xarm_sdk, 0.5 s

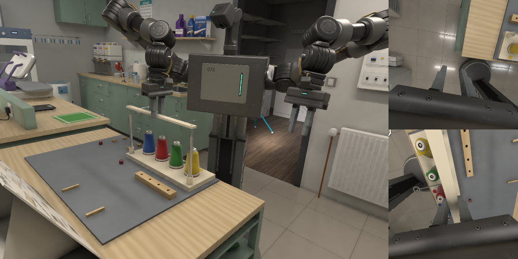R 436 -181 246, -2 -4 -100, 91 -41 0, 21. L 473 310 266, 19 -10 -98, -48 -88 0, 30. Base. Camera 1243 238 476, -90 -30 -30, -33 94 4
right.set_servo_cartesian([436.1, -181.0, 245.9, -179.9, 2.5, 65.8])
right.set_gripper_position(163)
left.set_servo_cartesian([472.6, 309.6, 265.8, -179.9, -12.1, -28.6])
left.set_gripper_position(231)
base.move(0.0, 0.0, 0.0)

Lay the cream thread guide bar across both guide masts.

right.set_servo_cartesian([437.1, -181.1, 227.4, -179.9, 2.6, 66.3])
right.set_gripper_position(8)
left.set_servo_cartesian([472.5, 309.7, 265.8, -179.9, -12.2, -28.7])
